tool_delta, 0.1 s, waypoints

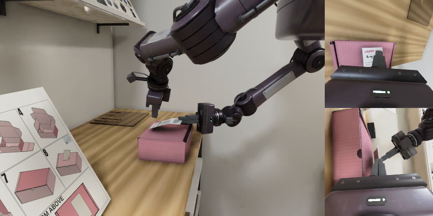R 76 228 887, -94 0 -34, 0 -100 0, 0. L -24 206 882, -7 87 49, 19 -47 86, 0. Base. Camera 1137, 0 20 98, 100 -2 0

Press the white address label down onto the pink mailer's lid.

R503482499511500507499 L498495520500500500500 B500500499
